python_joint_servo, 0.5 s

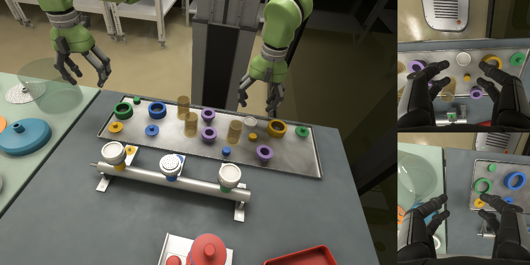R joints 15 -26 74 63 124 143 8, 441 -291 146, 0 0 -100, -19 98 0, 60, tips 18 -38 146, 18 38 146, -18 38 147, -18 -38 146. L joints -3 -40 49 102 122 145 35, 334 186 101, 0 0 -100, -2 100 0, 55, tips 18 36 147, 18 -35 147, -18 -35 146, -18 35 147. Torso joints 836. Base. Camera 852 132 518, -63 -14 -76, -27 96 4
right.servo_j([0.256, -0.460, 1.293, 1.094, 2.161, 2.500, 0.142])
right.gripper.move(0.060)
right.move_thumb(0.018, -0.038, 0.146)
right.move_index(0.018, 0.038, 0.146)
right.move_middle(-0.018, 0.038, 0.147)
right.move_ring(-0.018, -0.038, 0.146)
left.servo_j([-0.044, -0.694, 0.857, 1.786, 2.130, 2.537, 0.618])
left.gripper.move(0.055)
left.move_thumb(0.018, 0.036, 0.147)
left.move_index(0.018, -0.035, 0.147)
left.move_middle(-0.018, -0.035, 0.146)
left.move_ring(-0.018, 0.035, 0.147)
torso.move(0.836)
base.move(0.000, 0.000, 0.000)

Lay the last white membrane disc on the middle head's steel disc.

right.gripper.move(0.061)
right.move_ring(-0.018, -0.039, 0.146)
left.servo_j([-0.049, -0.569, 0.577, 1.780, 2.344, 2.236, 0.837])
left.gripper.move(0.041)
left.move_thumb(0.018, 0.027, 0.147)
left.move_index(0.018, -0.027, 0.147)
left.move_middle(-0.018, -0.027, 0.146)
left.move_ring(-0.018, 0.028, 0.147)
